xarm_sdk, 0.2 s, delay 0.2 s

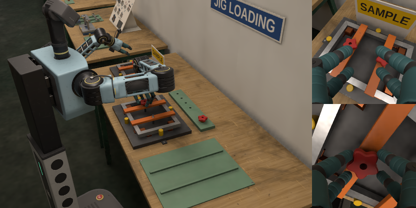R 413 -53 80, 0 0 -100, 31 -95 0, 31, tips 19 -21 132, 19 26 132, -19 28 132, -19 -27 132. L 554 330 206, 75 13 -65, 17 -99 0, 31, tips 19 24 131, 19 -24 131, -19 -24 131, -19 27 131. Base. Camera -355 -1258 966, 48 69 -54, 80 -59 -4
right.set_servo_cartesian([413.5, -53.4, 79.7, -179.8, 0.1, 18.0])
right.set_gripper_position(239)
right.move_thumb(18.6, -21.5, 131.6)
right.move_index(18.6, 26.1, 132.2)
right.move_middle(-18.6, 27.6, 131.7)
right.move_ring(-18.6, -27.0, 131.9)
left.set_servo_cartesian([554.5, 329.7, 206.4, -180.0, -49.8, 9.8])
left.set_gripper_position(236)
left.move_thumb(18.6, 23.7, 131.3)
left.move_index(18.6, -23.5, 131.1)
left.move_middle(-18.6, -23.5, 131.3)
left.move_ring(-18.6, 27.0, 131.1)
base.move(0.0, 0.0, 0.0)

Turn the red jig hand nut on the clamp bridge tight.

right.set_servo_cartesian([414.1, -53.5, 79.5, -179.8, 0.2, 18.0])
right.set_gripper_position(107)
right.move_thumb(18.5, -6.8, 129.5)
right.move_index(18.6, 18.9, 131.7)
right.move_middle(-18.6, 17.1, 131.4)
right.move_ring(-18.6, -16.9, 131.9)
left.set_servo_cartesian([554.8, 330.0, 206.1, -179.8, -49.8, 9.7])
left.set_gripper_position(238)
left.move_index(18.6, -24.1, 131.3)
left.move_ring(-18.6, 27.1, 131.9)
